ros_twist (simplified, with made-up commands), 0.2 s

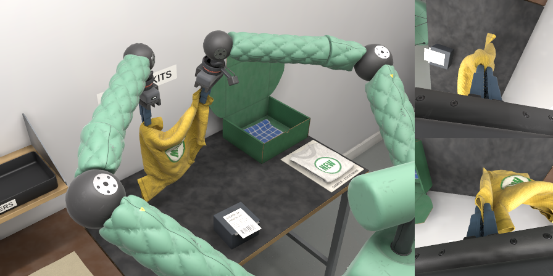R 814 -51 438, 25 7 -96, -40 92 -4, 3. L 833 159 434, 0 -1 -100, 100 2 0, 3. Base. Camera -199 735 1223, 63 -50 -59, -63 -78 -2

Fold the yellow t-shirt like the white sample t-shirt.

right_twist: {linear: {x: 0.014, y: -0.037, z: 0.071}, angular: {x: -0.01, y: 0.09, z: -0.58}}
right_gripper: {position: 0.000}
left_twist: {linear: {x: 0.002, y: -0.004, z: -0.057}, angular: {x: -0.18, y: -0.02, z: 0.11}}
left_gripper: {position: 0.000}
cmd_vel: {linear: {x: 0.000, y: 0.000}, angular: {z: 0.00}}
